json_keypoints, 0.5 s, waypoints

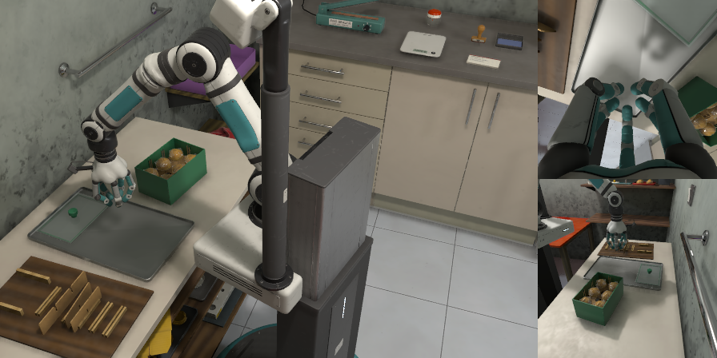R 530 135 163, -1 -2 -100, -22 -98 2, 28, tips 0 -22 147, 21 -7 147, 13 18 147, -13 18 147, -20 -6 147. Base. Camera -548 920 1223, 45 -65 -62, -82 -57 0
{"arm": {"points": [531.5, 136.5, 283.4, 535.3, 157.9, 163.0, 524.9, 111.4, 163.9], "thumb": [0.0, -21.8, 146.6], "index": [20.7, -6.6, 146.8], "middle": [12.6, 17.6, 146.9], "ring": [-13.1, 17.7, 147.0], "little": [-20.5, -6.2, 146.9]}, "base": [0.0, 0.0, 0.000]}

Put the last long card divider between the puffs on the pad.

{"arm": {"points": [514.7, 224.0, 275.8, 499.5, 243.5, 156.0, 515.9, 199.1, 156.1], "thumb": [0.0, -21.7, 146.6], "index": [21.2, -7.0, 146.7], "middle": [12.5, 17.6, 147.0], "ring": [-13.3, 17.8, 146.7], "little": [-20.8, -6.3, 147.1]}, "base": [-0.1, -0.1, 0.000]}
